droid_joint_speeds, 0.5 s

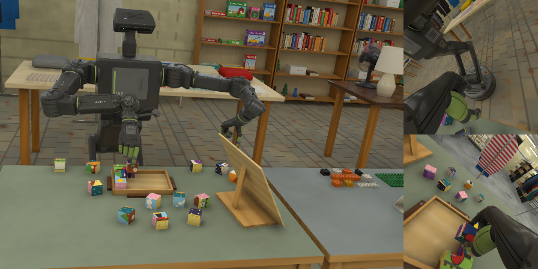R joints 77 23 -79 99 42 -90 76, 541 -45 95, 1 -1 -100, 100 -9 1, 22, tips 15 20 124, 15 72 125, 7 43 69, -10 41 61, -21 40 55. L joints 83 69 -84 84 115 -114 -130, 362 417 100, 0 0 -100, 87 49 0, 33, tips 15 -13 125, 15 -80 126, 7 -43 74, -10 -40 66, -22 -39 59. Torso joints 323. Base. Camera 2012 -311 742, -89 32 -33, 30 95 11

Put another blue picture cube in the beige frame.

[-0.06, 0.02, -0.01, 0.00, -0.03, 0.07, 0.00, 0.92, -0.002, -0.002, 0.001, 0.000, 0.000, 0.000, 0.000, 0.000, 0.000, 0.000, 0.000, 0.000, 0.000, 0.000, 0.000, -0.01, -0.12, 0.01, -0.10, -0.01, 0.01, 0.01, 0.65, 0.000, 0.000, 0.000, 0.000, 0.000, 0.000, 0.000, 0.000, 0.000, 0.000, 0.000, 0.000, 0.000, 0.000, 0.000, 0.000, 0.000, 0.000, 0.000]
